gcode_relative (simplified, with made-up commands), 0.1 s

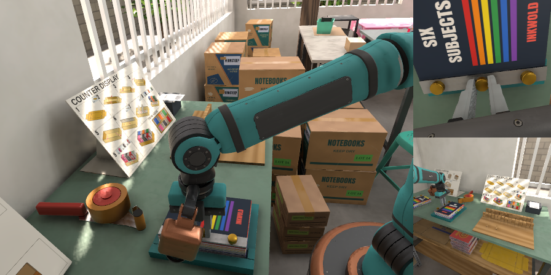R 667 61 891, 0 0 -100, -98 22 0, 19. Base. Camera 669 472 1369, -5 -86 -51, -99 9 -5

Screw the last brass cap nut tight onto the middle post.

G91 G1 X0.1 Y0.8 Z-0.1 A0.0 B0.1 C-2.0 S13.0
